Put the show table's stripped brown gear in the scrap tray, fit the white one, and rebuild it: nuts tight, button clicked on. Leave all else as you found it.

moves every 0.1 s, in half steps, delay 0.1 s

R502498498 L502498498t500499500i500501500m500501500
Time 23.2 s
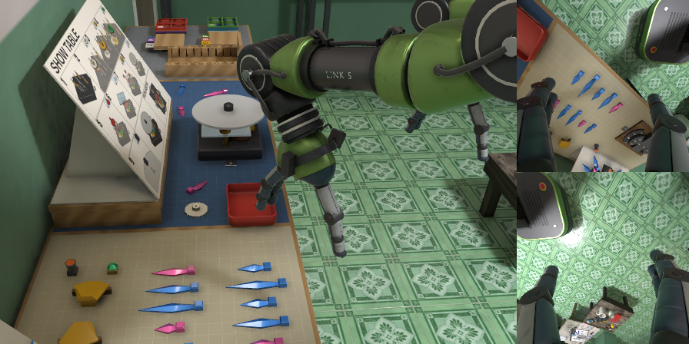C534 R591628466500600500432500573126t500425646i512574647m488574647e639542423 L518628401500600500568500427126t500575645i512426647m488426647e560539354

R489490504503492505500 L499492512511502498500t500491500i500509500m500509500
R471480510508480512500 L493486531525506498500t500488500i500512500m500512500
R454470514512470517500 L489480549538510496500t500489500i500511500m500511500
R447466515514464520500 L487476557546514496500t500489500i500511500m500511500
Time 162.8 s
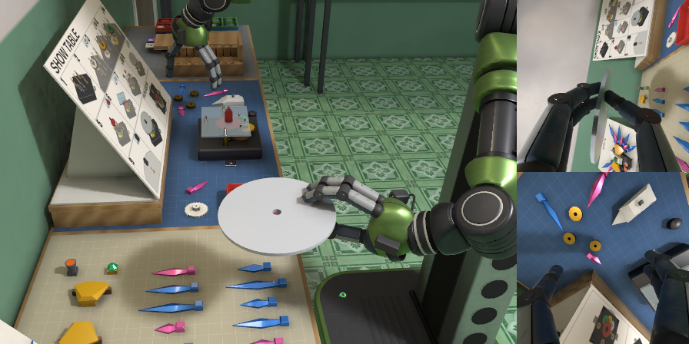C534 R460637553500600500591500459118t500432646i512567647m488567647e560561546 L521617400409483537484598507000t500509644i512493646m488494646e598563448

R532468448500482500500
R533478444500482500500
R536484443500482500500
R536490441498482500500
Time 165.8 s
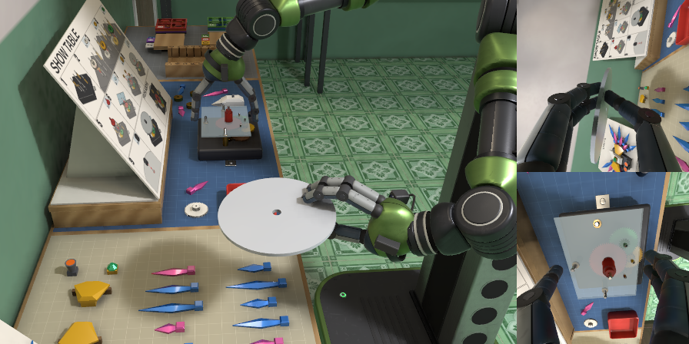C534 R483643513500600500600500509118t500432646i512567647m488567647e578564544 L521617400409483537484598507000t500509644i512493646m488494646e598563448

hold
hold
Rt500504500i500497500m500497500
Ri500496500m500496500
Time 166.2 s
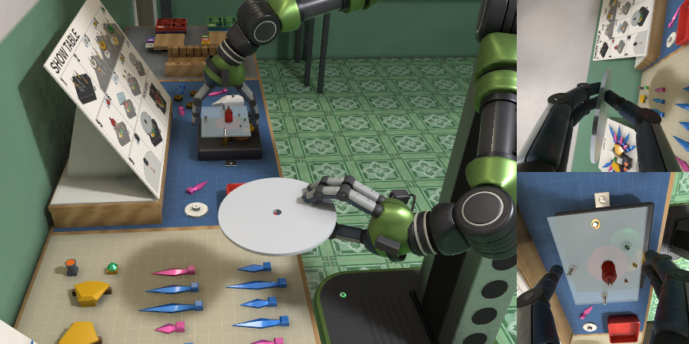C534 R483645513500600500600500509118t500432646i512567647m488567647e577564544 L522617400409483536484598507000t500509644i512493646m488494646e598563448

Rt500504500m500496500
Rt500504500i500496500m500496500
Rt500504500i500496500m500496500
Ri500499500m500498500
Rt500517502i500488502m500488502
Rt500531501i500477502m500477502
Rt500533500i500475502m500475502
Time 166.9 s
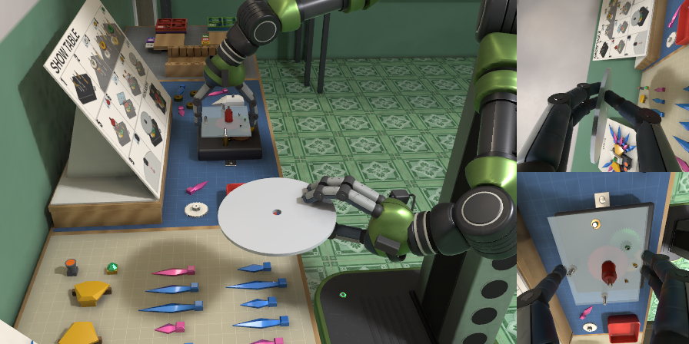C534 R483645513500600500600500509103t500440646i512560647m488560647e578564544 L521617400409483536484598507000t500509644i512493646m488494646e598563448

Rt500531499i500476501m500476501
Rt500527500i500478501m500478501
Rt500524500i500480501m500480501
Rt500521501i500483501m500483501
Rt500519501i500485501m500485501
Rt500517501i500488501m500487501
R502492500t500514501i500490501m500490501
R502480500t500512501i500491501m500491501
R502468500t500510501i500491501m500491501
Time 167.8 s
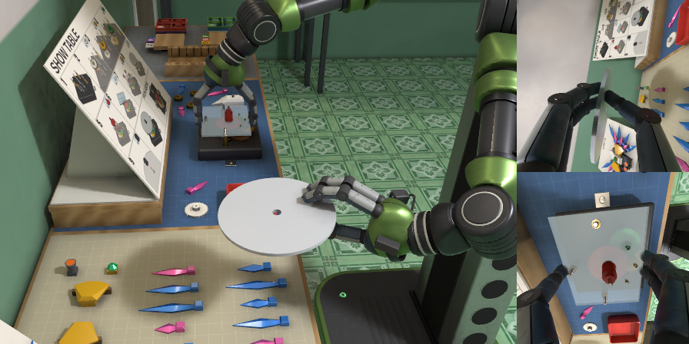C534 R483645513500600500600500509102t500440645i512560647m488560647e578564544 L521617400409483536484598507000t500509644i512493646m488494646e598563448

R502460500t500509502i500492501m500492501
R502458500t500508502i500493501m500493501
R502458500i500494501m500494501
R501456504500502500500t500511501i500492501m500492501
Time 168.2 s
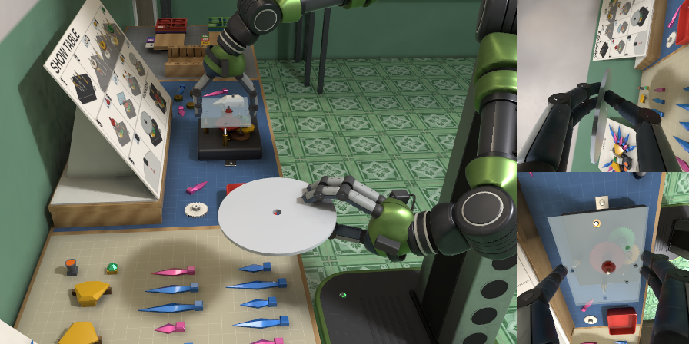C534 R483639513500600500600500509103t500439646i512560647m488560647e579564544 L522617400409483537484598507000t500509644i512493646m488494646e598563448

R499452512500504500500t500516501i500488501m500488501
R493458539500514500500t500518501i500487501m500486501
R486470579500524500500t500516501m500487501
R477484610500534500500t500513501i500489501m500489501
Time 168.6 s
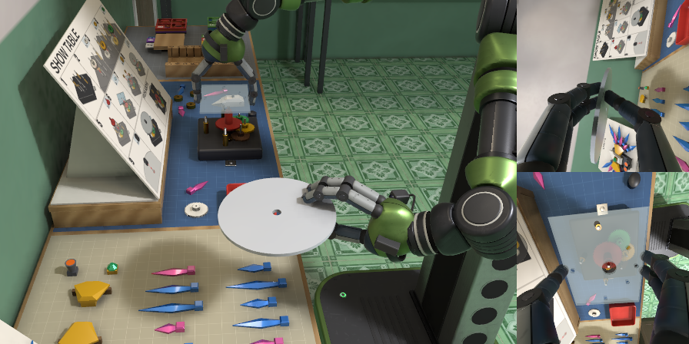C534 R482632516500600500600500505102t500441646i512560647m488560647e581564545 L521617400409483537484598507000t500509644i512493646m488494646e598563448

R467492626500538500500t500511501i500491501m500491501
R456498629500540500500t500508501i500493501m500493501
R446500627502540500500t500506501i500495501m500495501
R437504623502542500500t500505501i500496501
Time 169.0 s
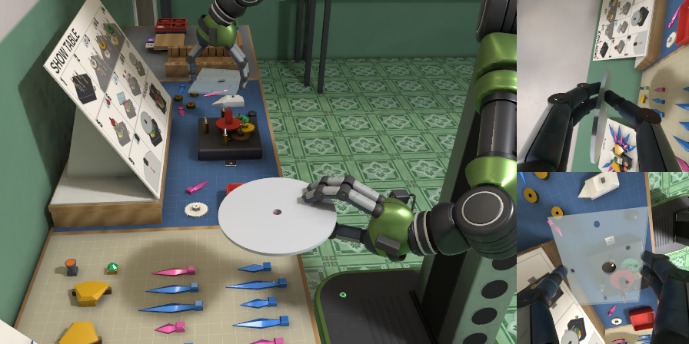C534 R477631534500600499599500486103t500440645i512560647m488560647e579564545 L522617400409483537484598507000t500509644i512493646m488494646e598563448

R430510617502542500500t500505501m500496501
R424524608502542500500i500495501m500495501
R420540599502540500500t500508501i500493501m500493501
R426564583502540500500t500510501i500492501m500492501
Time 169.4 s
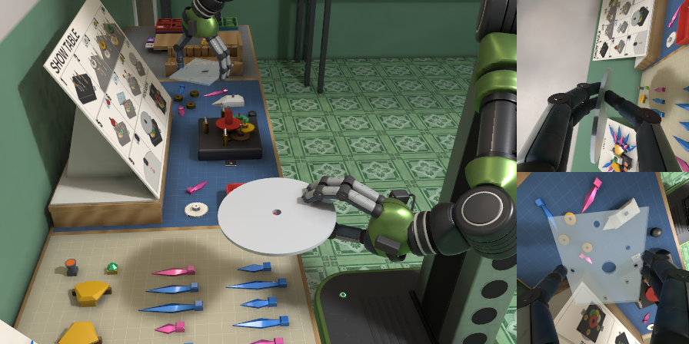C534 R464634556500600499592499460104t500440645i512561647m488561647e568563546 L521617400409483536484598507000t500509644i512493646m488494646e598563448

R436586565502540500500
R455594545502536500500i500491501m500491501
R474586523502528502500t500509501i500493501m500492501
R490568508502518502500t500507501i500494501m500494501
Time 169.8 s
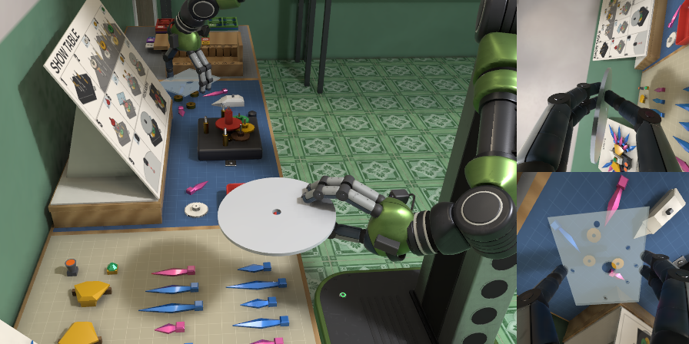C534 R454648567501600500580499441103t500440645i512560647m488560647e549557549 L521617401409483536484599507000t500509644i512493646m488494646e598563448

R500552500t500506501i500495501m500495501
R502534498t500505501i500496501m500496501
R502518498
Rt500506501i500495501m500494501
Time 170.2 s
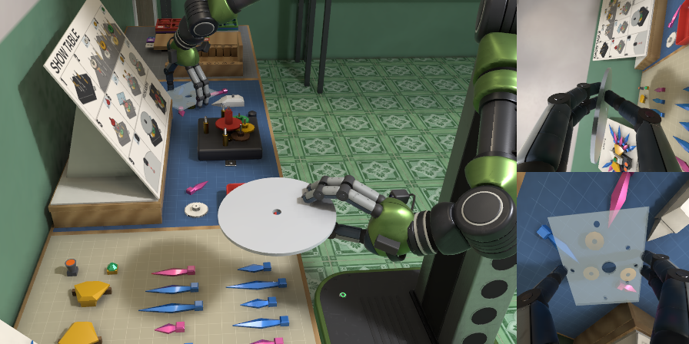C534 R453657567500600500577500436104t500440645i512561647m488561647e539552550 L521617400409483536484598507000t500509644i512493646m488494646e598563448

Rt500509501i500493501m500492501
Rt500510502i500492501
Rm500492501
Rt500509501
Rt500505501i500496501m500495501
Rt500501502i500501501m500502501
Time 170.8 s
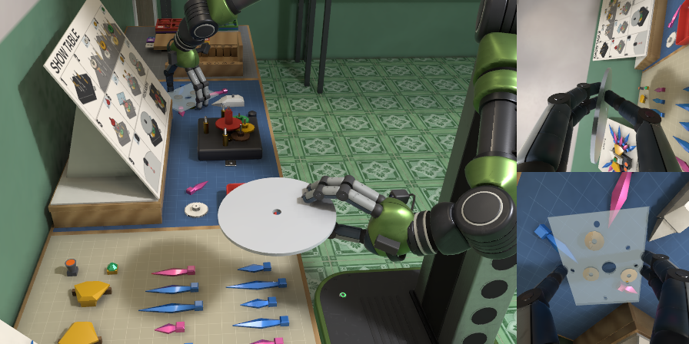C534 R453657567500600500577500436103t500440646i512560647m488560647e538552550 L521617400409483537484598507000t500509644i512493646m488494646e598563448

Rt500493502i500506501m500508501
Rt500489501i500509501m500512500
Ri500507500
Rt500492498i500507499m500506499
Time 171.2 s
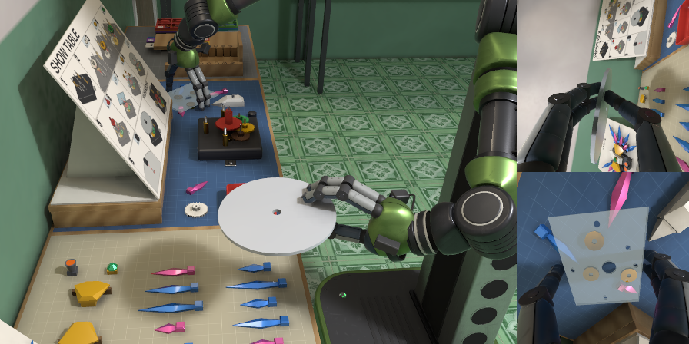C534 R453657567500600500577500436121t500431647i512568648m488571647e538552550 L521617400409483537484598507000t500509644i512493646m488494646e598563448

hold
Rt500497499
R502496500
R502480500
R502460500t500504500i500496500m500496500
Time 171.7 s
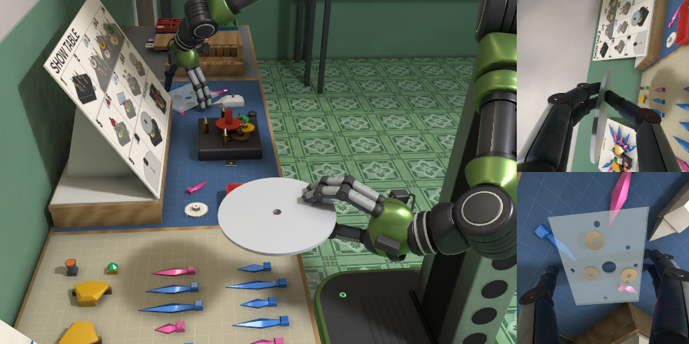C534 R453657567500600500577500436126t500425645i512573647m488574647e538552550 L521617400409483537484598507000t500509644i512493646m488494646e598563448

R502444498t500512500i500489500m500488500
R505436497500498500500t500512500i500489500m500488500
R508438492500496500500t500511499i500490499m500489499
R512444484500494500500t500511500i500490500m500489500
